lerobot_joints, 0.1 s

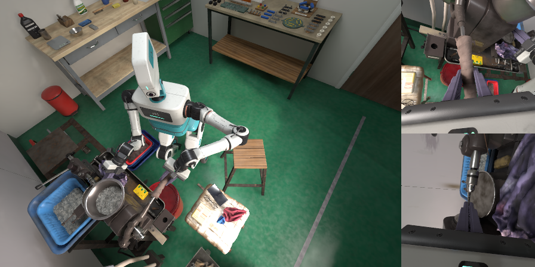R joints 41 -14 -25 103 -40 -95 119, 629 -135 224, 84 -35 -42, -39 15 -91, 1. L joints 111 68 -93 112 -70 63 41, 492 189 229, 37 -53 -77, -17 -85 50, 30. Torso joints 199. Base. Camera 673 532 1175, -47 -22 -85, -32 95 -7
{"right_j1.pos": 41.3, "right_j2.pos": -14.0, "right_j3.pos": -25.3, "right_j4.pos": 102.6, "right_j5.pos": -40.3, "right_j6.pos": -94.7, "right_j7.pos": 119.4, "right_grip.pos": 1, "left_j1.pos": 110.5, "left_j2.pos": 67.7, "left_j3.pos": -92.5, "left_j4.pos": 112.1, "left_j5.pos": -69.9, "left_j6.pos": 62.7, "left_j7.pos": 41.3, "left_grip.pos": 24, "t1.pos": 198.9, "forward.pos": 0.0, "left.pos": 0.0, "turn_left.pos": 0.0}

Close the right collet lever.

{"right_j1.pos": 41.1, "right_j2.pos": -14.0, "right_j3.pos": -25.4, "right_j4.pos": 103.0, "right_j5.pos": -40.1, "right_j6.pos": -94.7, "right_j7.pos": 119.1, "right_grip.pos": 0, "left_j1.pos": 110.6, "left_j2.pos": 67.7, "left_j3.pos": -92.5, "left_j4.pos": 112.1, "left_j5.pos": -70.0, "left_j6.pos": 62.8, "left_j7.pos": 41.6, "left_grip.pos": 0, "t1.pos": 198.9, "forward.pos": 0.0, "left.pos": 0.0, "turn_left.pos": 0.0}
